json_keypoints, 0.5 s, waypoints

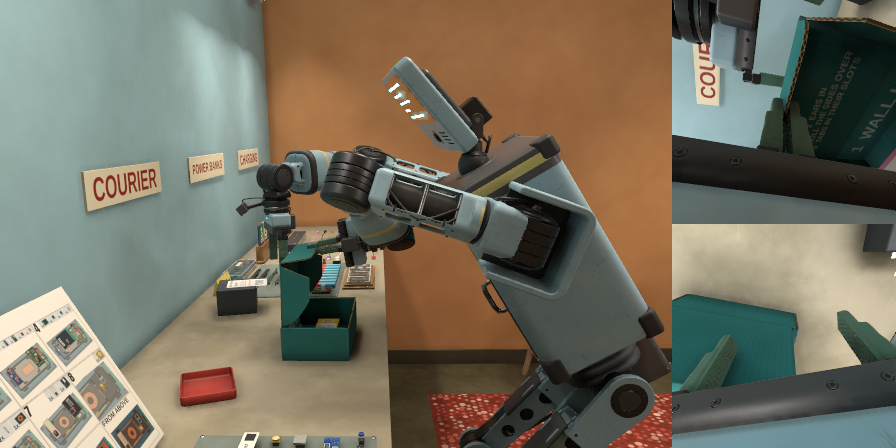R 605 -61 186, 1 1 -100, 41 -91 0, 110. L 505 1 226, 98 0 -17, -17 0 -98, 5. Base. Camera 298 1273 494, 11 -98 -16, -99 -11 -4
{"right": {"points": [603.5, -62.3, 305.9, 578.3, -2.0, 186.1, 631.6, -120.6, 185.8]}, "left": {"points": [386.9, 1.3, 246.4, 502.9, 1.0, 213.3, 507.3, 1.0, 237.9]}, "base": [0.0, 0.0, 0.000]}

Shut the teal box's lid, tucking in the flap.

{"right": {"points": [595.7, -63.1, 305.9, 570.5, -2.1, 186.4, 623.0, -121.1, 185.4]}, "left": {"points": [394.6, 1.4, 244.4, 491.9, 1.1, 169.0, 515.1, 1.0, 219.2]}, "base": [0.0, -0.2, 0.000]}
